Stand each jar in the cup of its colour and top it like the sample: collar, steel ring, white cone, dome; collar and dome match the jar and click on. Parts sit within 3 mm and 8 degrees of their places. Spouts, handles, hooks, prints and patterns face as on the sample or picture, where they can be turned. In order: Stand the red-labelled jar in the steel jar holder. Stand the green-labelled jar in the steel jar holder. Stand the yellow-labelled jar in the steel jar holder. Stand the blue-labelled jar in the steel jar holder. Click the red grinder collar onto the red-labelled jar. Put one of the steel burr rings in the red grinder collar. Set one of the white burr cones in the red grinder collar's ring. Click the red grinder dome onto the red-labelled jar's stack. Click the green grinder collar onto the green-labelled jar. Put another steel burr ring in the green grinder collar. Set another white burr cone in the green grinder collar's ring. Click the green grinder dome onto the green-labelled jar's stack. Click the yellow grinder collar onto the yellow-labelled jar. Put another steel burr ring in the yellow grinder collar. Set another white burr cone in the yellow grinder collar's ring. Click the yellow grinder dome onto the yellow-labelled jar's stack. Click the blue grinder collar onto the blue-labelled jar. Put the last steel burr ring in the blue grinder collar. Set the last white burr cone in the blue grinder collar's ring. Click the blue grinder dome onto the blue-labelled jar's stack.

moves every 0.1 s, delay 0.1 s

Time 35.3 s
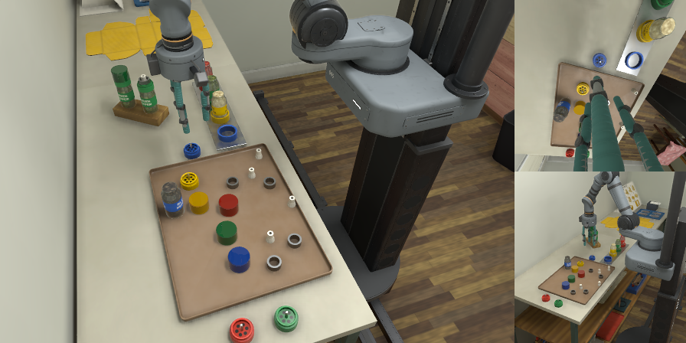C545 R461648443500600501521499598058e498529449

R487507449
R487507449500497500500
R488508451500497500500
R489512455499497501500
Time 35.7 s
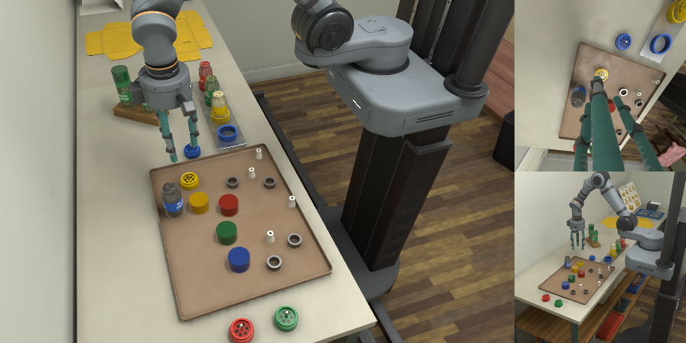C545 R455651418501600501516499599058e493536431

R491516463499497501500
R494516477
R496514489
R498508497
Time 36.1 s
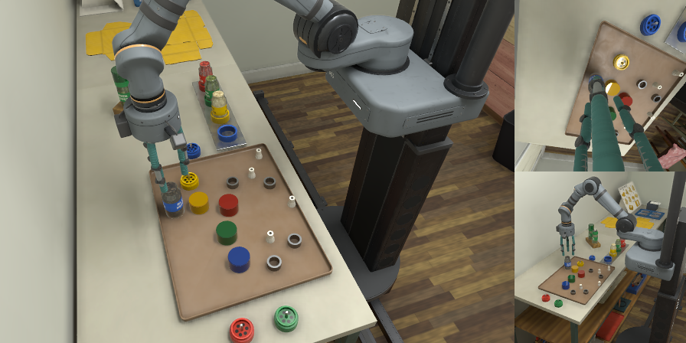C545 R453657405501600501513499599058e490542424

hold
hold
hold
R500500500
